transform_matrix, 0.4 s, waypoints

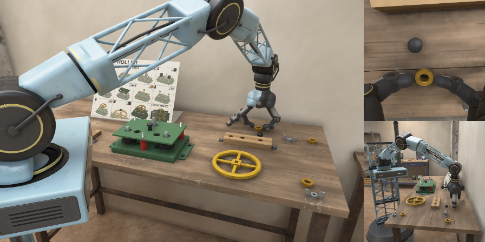R 840 383 14, 1 0 -100, -76 65 -1, 35, tips 0 -30 158, 30 123 158, 0 28 160, -30 123 159. Base. Camera 244 -537 510, 24 88 -40, 96 -27 -1
matrix: -0.649 -0.761 0.009 0.840 -0.761 0.649 -0.001 0.383 -0.005 -0.007 -1.000 0.014; gripper: 0.035; thumb: 0.000 -0.030 0.158; index: 0.030 0.123 0.158; middle: 0.000 0.028 0.160; ring: -0.030 0.123 0.159
base: 0.000 0.000 0.000

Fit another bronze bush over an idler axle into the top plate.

matrix: -0.649 -0.761 0.009 0.840 -0.761 0.649 0.000 0.383 -0.006 -0.007 -1.000 0.014; gripper: 0.025; thumb: 0.000 -0.025 0.158; index: 0.030 0.126 0.157; middle: 0.000 0.022 0.160; ring: -0.030 0.125 0.156
